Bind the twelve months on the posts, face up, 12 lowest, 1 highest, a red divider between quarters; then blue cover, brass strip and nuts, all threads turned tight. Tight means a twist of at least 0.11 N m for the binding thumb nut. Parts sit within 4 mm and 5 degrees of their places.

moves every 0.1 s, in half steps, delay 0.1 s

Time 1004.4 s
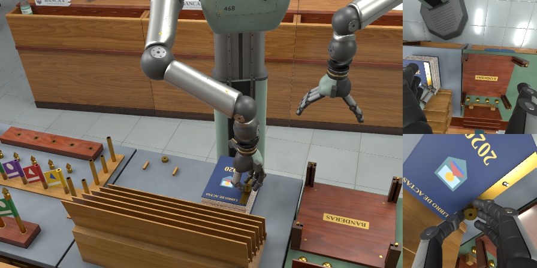C539 R520766507500600501593500536021t500481646i523514646m500519648r477514646e460666536 L588720533496600502594504466126t500593634i523410636m500409636r477409636e651622565

R500498504499610498500t500505498i500499500r500499500e502498499
R502498504500610500500t500506498m500492498e504500500
R500498504502610499500t500507498m500492498e506498498
R502498504501610497500t500508498i500499500r500499500e504500498
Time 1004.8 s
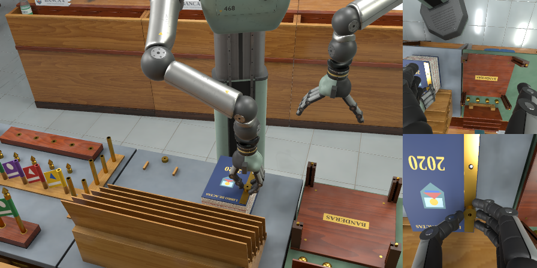C539 R520767507500600501594500465020t500481646i523513646m500518647r477514646e460666536 L588720533496600502594504466126t500593634i523410636m500409636r477409636e651622565

R502498504499610498500e502500499
R502498504500612500500t500507498m500493498e505506502
R501498502502610499500t500503499m500497499e504512505
R503498501501610497500t500499500m500499500
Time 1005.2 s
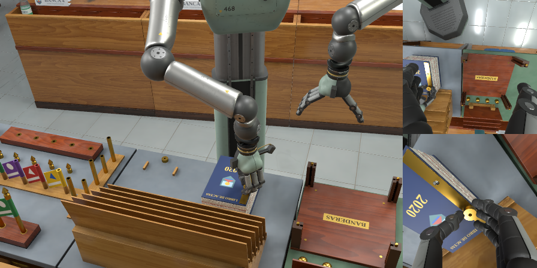C539 R520767508500600501529501404020t500481646i523513646m500519648r477513646e460667537 L588720533496600502594504466126t500593634i523410636m500409636r477409636e651622565

R503498501499582498500i500501500m500501500r500501500
R501498502500538500500t500499500i500502500r500502500
Rt500499500m500501500
Rt500499500i500503500m500502500r500503500
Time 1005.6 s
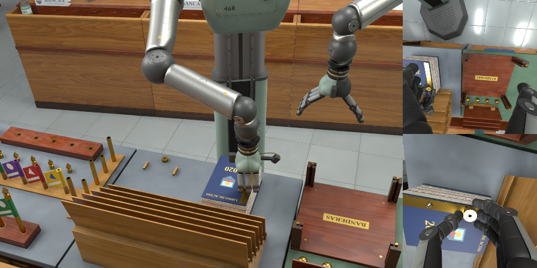C539 R521766507500600501492501400024t500478646i523514646m500520648r477514646e460670538 L588720533496600502594504466126t500593634i523410636m500409636r477409636e651622565

Rt500495499i500507500m500505499r500506500
Rt500493498i500509500m500506499r500509500
Rt500495499i500508501m500504499
R497500503500492500500t500498500r500505501
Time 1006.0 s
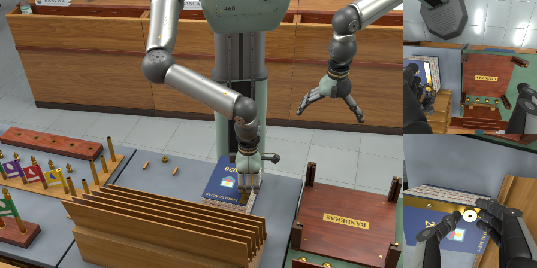C539 R521766507500600501492501400034t500473645i523522646m500525647r477522646e460670538 L588720533496600502594504466126t500593634i523410636m500409636r477409636e651622565

R498500505498454501500e504484494
R498498505498414501500t500501500m500499500
R497498503498394501500i500501500
R497500503498392501500
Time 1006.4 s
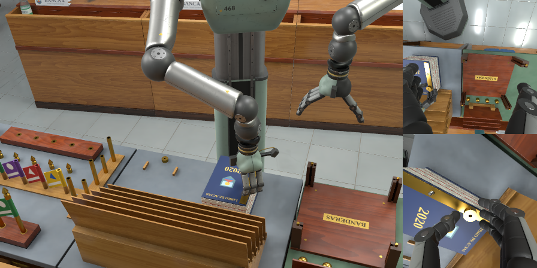C539 R521767508500600500534500406034t500473645i523524647m500525647r477524647e460667537 L588720533496600502594504466126t500593634i523410636m500409636r477409636e651622565

R497500503499388503500e511470489
R497500503501388502500
R496498502501388502500
R496498502500390500500e509466492
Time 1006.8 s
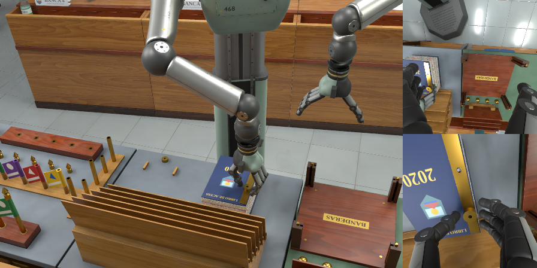C539 R521767508500600500592500462033t500474645i523524647m500524647r477524647e462661535 L588720533496600502594504466126t500593634i523410636m500409636r477409636e651623565

R496498502500390500500
R496500500501392502500
R496500502501390502500
R498500501500390500500e517470495
